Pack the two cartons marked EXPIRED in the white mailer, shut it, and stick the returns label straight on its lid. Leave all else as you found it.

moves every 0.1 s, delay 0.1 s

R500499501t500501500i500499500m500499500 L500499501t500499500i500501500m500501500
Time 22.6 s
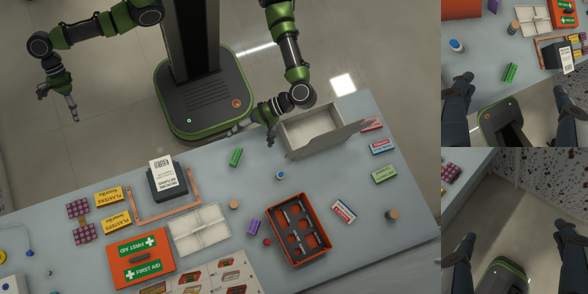C575 R367825376470588462417495556126t500425646i512574647m488574647e450765435 L532817345464585462407464506126t500575645i512426647m488426647e549763448

R501498491501498500500t500509500i500491500m500491500 L507494504499499498500t500491500i500509500m500509500
R503497474502495500500t500512500i500488500m500488500 L517485510496497495500t500488500i500512500m500512500
R507495457502492500500t500511499i500489499m500489499 L527474517494495492500t500489500i500511500m500511500
R511492445503489500500t500510499i500490499m500490499 L532466522493494489500t500496501i500502501m500502501
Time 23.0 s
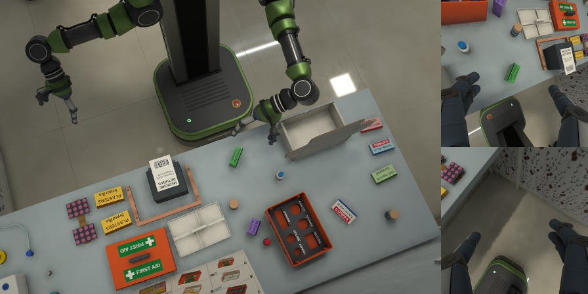C575 R368825371471588463415494553111t500435646i512563647m488563647e449765435 L535815346468586460406467505112t500565646i512436647m488436647e548763450

R517490440503488500500t500511500i500489500m500489500 L534461526493493488500t500486502i500510502m500510502
R521489438503489501500t500512500i500488500m500488500 L534459528493492488500t500497500i500503500m500503500
R526489439502489500500t500512500i500488500m500488500 L532458530493491488500t500488501i500510501m500510501
R530488441501490500500t500512500i500488500m500488500 L530457532493491488500t500505498i500497498m500497498
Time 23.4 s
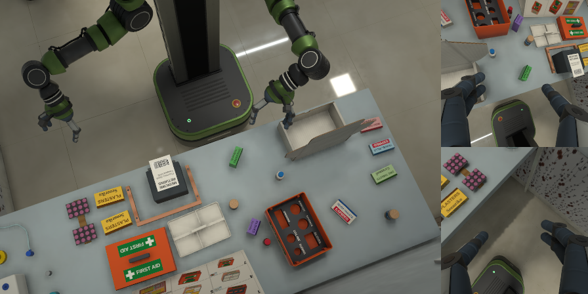C575 R374822349475590463409492541084t500449645i512550647m488550647e440766432 L548801355484585450402481499096t500556647i512443648m488443648e546765463

R534488444501490500500t500504500i500497500m500497500 L528457534494491488500
R537487446501490501500t500513499i500490500m500490500 L526456535494491489500
R540487449501490501500t500503500i500497500m500497500 L522459534495491490500
R543486451500491500500t500514498i500489499m500489499 L518463531496491492500
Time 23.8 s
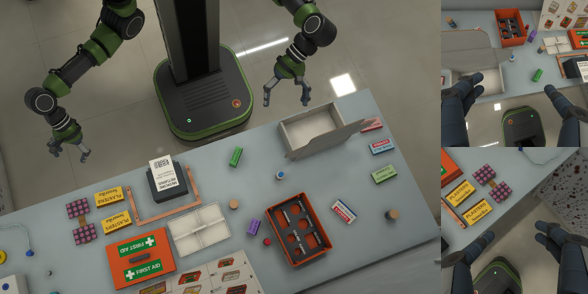C575 R386818328479590462405490529062t500461645i512540647m488540647e434765424 L558785366502582442401494489102t500560645i512441646m488441646e541766475

R546486454500491500500t500498500i500501500m500501500 L513471525497493493500
R549485457500491500500i500502500m500502500 L509480518498495495500
R551485460500492500500 L505489510
R553485462500492500500 L502495505
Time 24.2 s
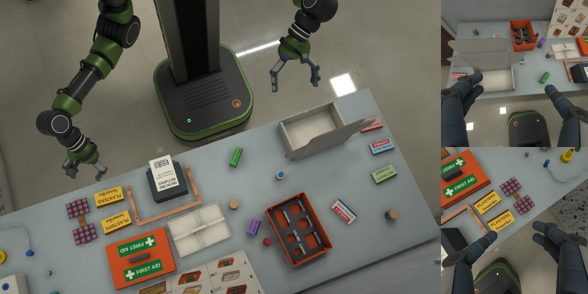C575 R402813311483591461402489518060t500461645i512538646m488538646e432764415 L563776374513579440402502481103t500560645i512440646m488440646e538765482

R555485465500492500500
R557484468500492500500
R558484472500492499500
R559484474499493499500
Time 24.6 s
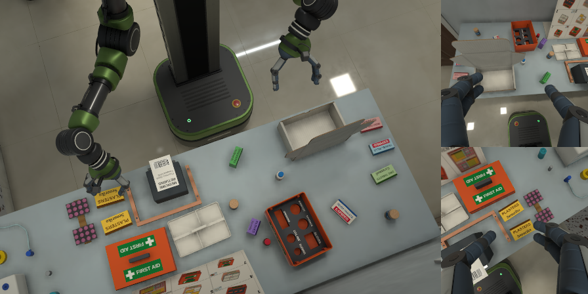C575 R422808298486591460401489509062t500460645i512539646m488539646e433762407 L563775375514579440402502480103t500560645i512440646m488440646e537765483

R561484478499493499500
R562484480499493499500
R563483483500493499500
R563483486500493499500
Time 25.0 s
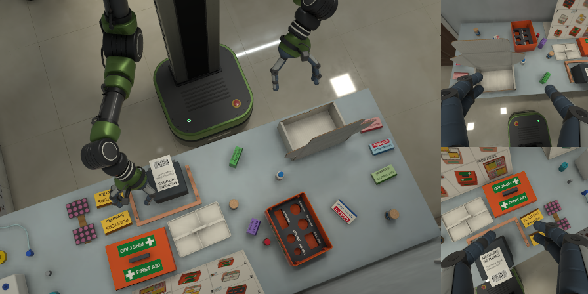C575 R444803290490591459401489500062t500460645i512539646m488539646e437760400 L563775375514579440402502481103t500560645i512440646m488440646e537765483

R564483489500493499500
R565484492499493499500
R565482495499493499500
R565483498499493499500
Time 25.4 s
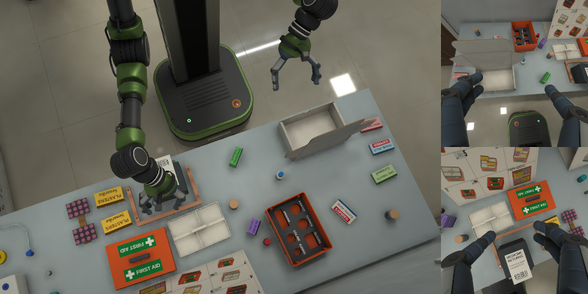C575 R467797285494591458401490492062t500460645i512539646m488539646e443757393 L563775375514579440402502481103t500560645i512440646m488440646e537765483

R565482501500493499500
R565483503500493499500
R564482506500494498500
R564483509500494498500
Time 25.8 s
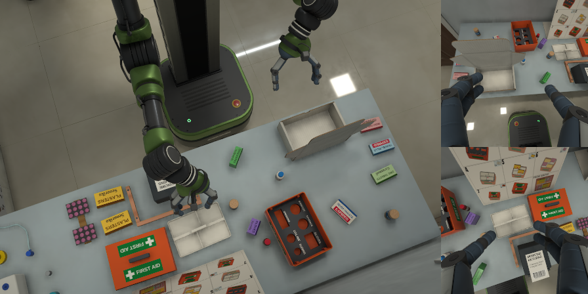C575 R490791285498591458402490484062t500460645i512539646m488539646e451755388 L563775375514579440402502481103t500560645i512440646m488440646e537765483

R564483512500494498500
R563482514500494498500
R560483515500494498500
R554484516500494498500
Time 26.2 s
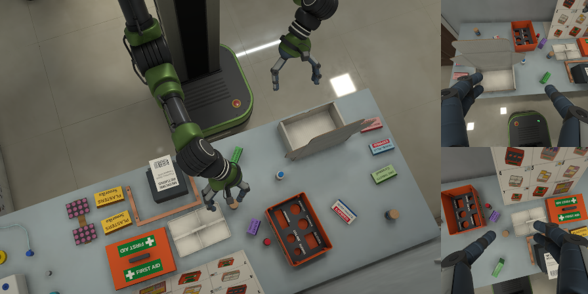C575 R513785289503591458403492477062t500460645i512539646m488539646e459752386 L563775375514579440402502481103t500560645i512440646m488440646e537765483

R543487514500495499500
R530490511500497499500
R516494507
R506497504500499499500
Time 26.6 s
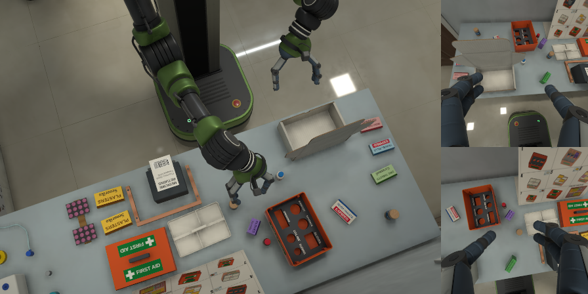C575 R528781293506591458404493472062t500460645i512539646m488539646e466749385 L563775375514579440402502481103t500560645i512440646m488440646e537765483

hold
hold
R499500501
hold
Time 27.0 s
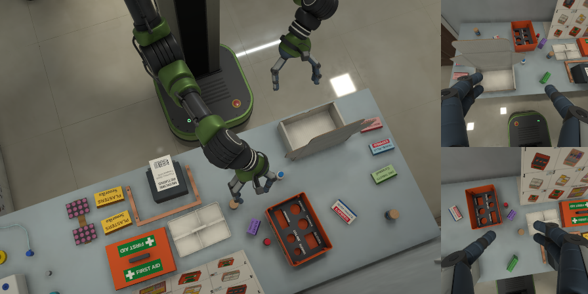C575 R529781293507591458404494471062t500460645i512539646m488539646e467749385 L563775375514579440402502481103t500560645i512440646m488440646e537765483

hold
hold
R499499502
L499499502
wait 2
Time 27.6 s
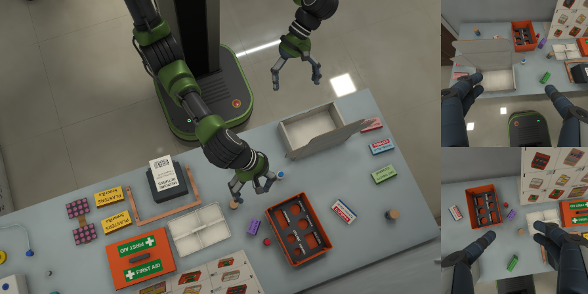C575 R529781293507591458404494471062t500460645i512539646m488539646e467749385 L563775375514579440402502481103t500560645i512440646m488440646e537765483

R499499501
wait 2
R499502501e501503499 L499503501e501504499
R499508501e501509499 L499509501e501510499
R499516501e501517499 L499516501e501517499
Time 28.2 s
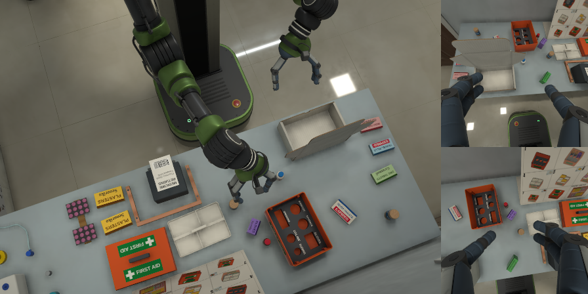C575 R529781293507591458404494471062t500460645i512539646m488539646e467749385 L563776375514579440402502481103t500560645i512440646m488440646e537765483

R499523501e500522500 L500523501e500522499
R500529501e500525500 L500529501e500524501
R500529501e500525500 L500530501e500525501
R500527501e500525500 L499527501e500525500
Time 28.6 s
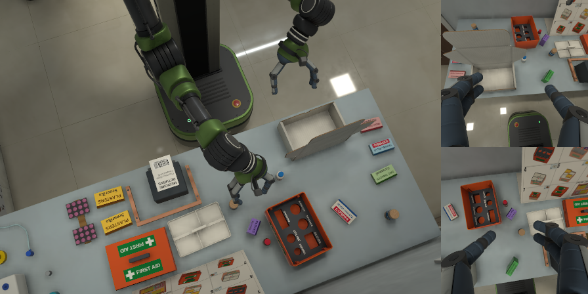C575 R529790293507591458404494471062t500460645i512539646m488539646e466756385 L563784375514579440402502481103t500560645i512440646m488440646e537772483

R499525501e500525499 L499525501e501525499
R499524501e500525499 L499524501e501525499
R499524501e500525499 L499525501e501525499
R499524501e501525499 L499525501e501525499
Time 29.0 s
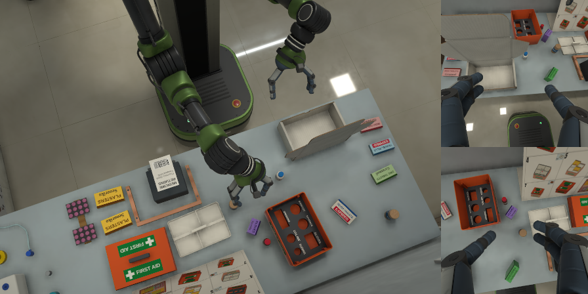C575 R529800293507591458404494471062t500460645i512539646m488539646e466765385 L563794375514579440402502481103t500560645i512440646m488440646e537781484

R499525501e501525499 L500525501e501526499
R500524501e501525499 L500524501e501526499
R500525501e501525499 L500524501e501526499
R500524501e501525499 L499524501e501526499
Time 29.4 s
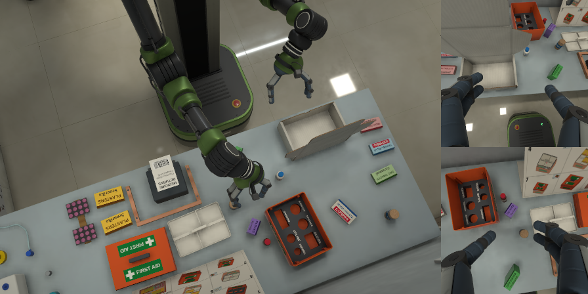C575 R529809293507591458404494471062t500460645i512539646m488539646e466774385 L563803375514579440402502481103t500560645i512440646m488440646e537790484

R499525501e500525499 L499525501e501526499
R499524501e500525499 L499525501e501526499
R499523501e501525499 L499523501e501526498
R499518501e501524498 L499519501e502526497
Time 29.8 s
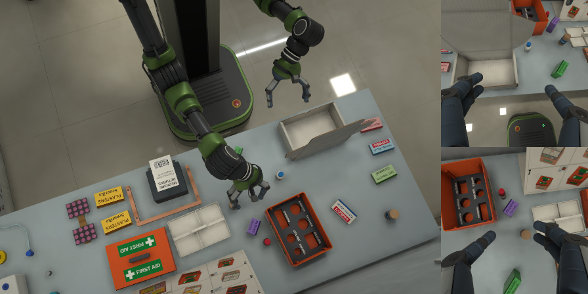C575 R529818293507591458404494471062t500460645i512539646m488539646e466784385 L563812375514579440402502481103t500560645i512440646m488440646e537799484

R500512501e501518498 L500512501e502520496
hold
hold
R499499501
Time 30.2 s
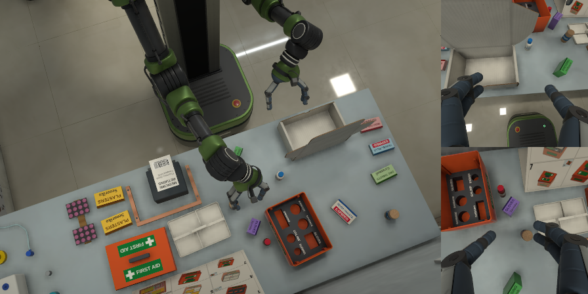C575 R529822293507591458404494471062t500460645i512539646m488539646e467791385 L563816375513579440402502481103t500560645i512440646m488440646e537807483

hold
L499500500
hold
B501499502
B506496511
B514492526
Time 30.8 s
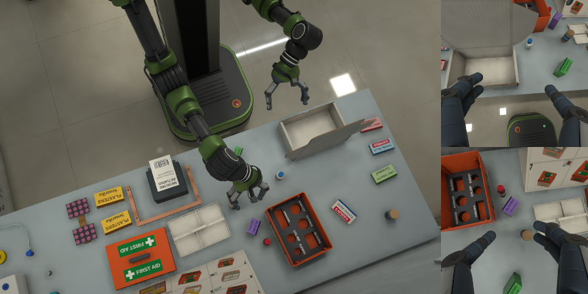C575 R529822293507591458404494471062t500460645i512539646m488539646e467790385 L563816375514579440402502480103t500560645i512440646m488440646e537806483

B523488541
B530484554
B535482563
B538480569
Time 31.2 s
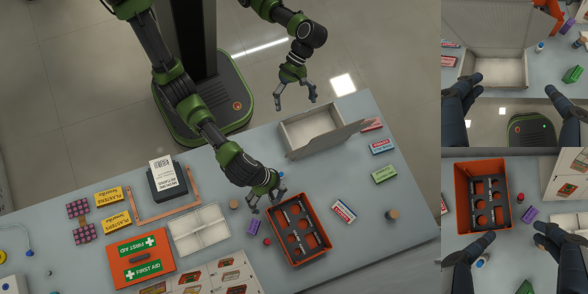C575 R548822290512590459408494461062t500460645i512539646m488539646e475790373 L572816375520579442405502469103t500560645i512440646m488440646e534807478

B539480572
B539480571
B536481567
B532483559
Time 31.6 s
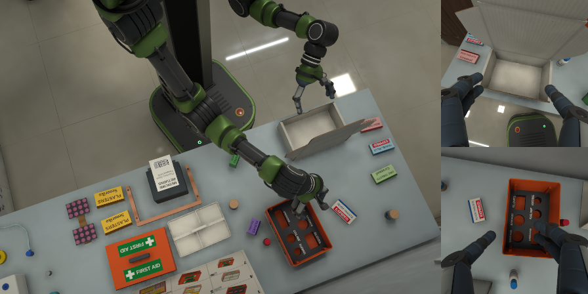C575 R583822288520591463419494442062t500460645i512539646m488539646e495790355 L589816376532579448413502450103t500560645i512440646m488440646e530807470

B526486548
B519490534
B510494519
hold
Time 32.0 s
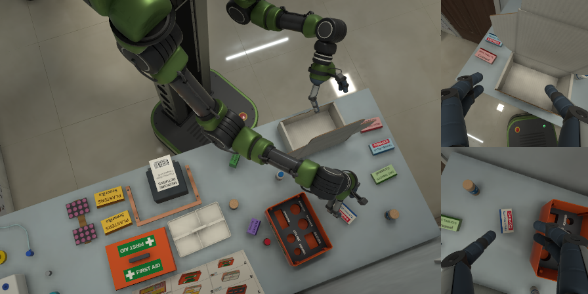C575 R608822291525591466428494431062t500460645i512539646m488539646e510791345 L601816379539579453422502438103t500560645i512440646m488440646e528806464

L498499503
hold
hold
hold
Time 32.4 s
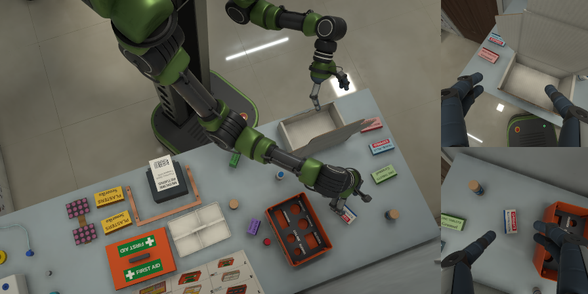C575 R609822293526590466429494430062t500460645i512539646m488539646e511791344 L601816381540579453422502437103t500560645i512440646m488440646e528806464

hold
hold
hold
hold
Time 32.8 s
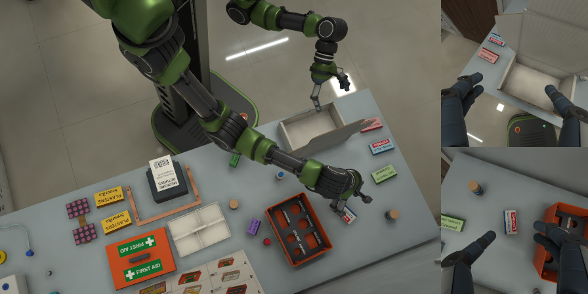C575 R609822292526591466429494430062t500460645i512539646m488539646e511790344 L601817380540579453422502437103t500560645i512440646m488440646e528806463

hold
hold
hold
R505513498i500499500m500499500 L513503499501498500500
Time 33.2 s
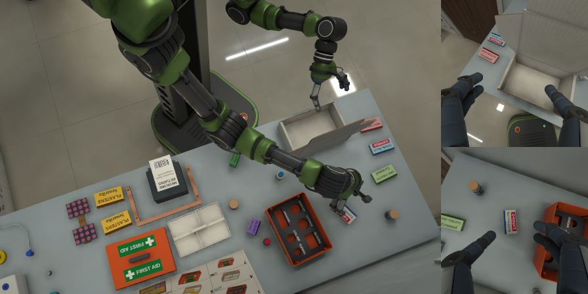C575 R609822292526591466429494430062t500460645i512539646m488539646e511790344 L601816380540579453422502437103t500560645i512440646m488440646e528806463

R511527497500501500500 L528507498501497500500
R515539495 L545510497501495500500
R515542494 L554511497502494501500
R511540495 L558510499502494501500
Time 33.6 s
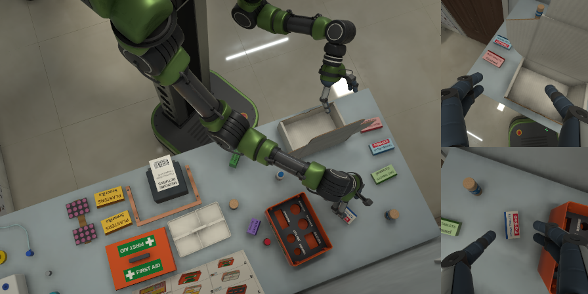C575 R613832291525591466428494431061t500460645i512539646m488539646e513789343 L612819379542579456425502434103t500560645i512440646m488440646e533807459

R506536496 L558508502502494501500
R503532496 L558506505502493500500
R501530496 L558504507502493500500
R501523496 L559502510502493500500
